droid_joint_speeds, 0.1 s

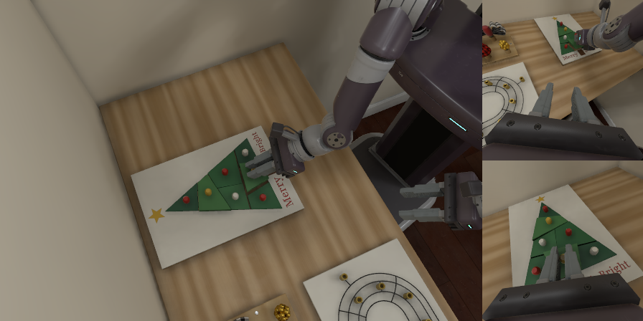R joints -20 12 86 55 73 -37 147, 530 -152 59, 68 -37 -63, -47 -88 0, 14. L joints 19 6 35 134 106 47 7, 364 129 171, 48 -58 -66, -76 -65 0, 37. Torso joints 706. Camera 771 122 892, -25 -34 -91, -80 60 0

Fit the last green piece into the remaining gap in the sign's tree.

[-0.02, 0.11, -0.01, -0.08, 0.00, -0.01, 0.02, 1.00, 0.00, 0.00, 0.00, 0.00, 0.00, 0.00, 0.00, 0.61, 0.000]
